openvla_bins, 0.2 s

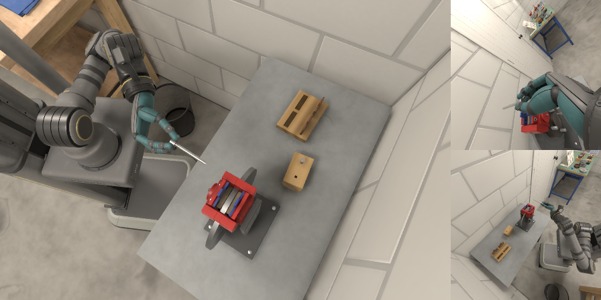R -101 -16 492, 84 49 -25, -47 87 13, 6, tips 13 28 105, 20 46 105, 6 47 106. Base. Camera 846, -9 -34 -94

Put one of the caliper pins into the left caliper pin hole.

129 133 142 128 128 128 0 128 128 128 128 128 128 128 128 128 128 128 128
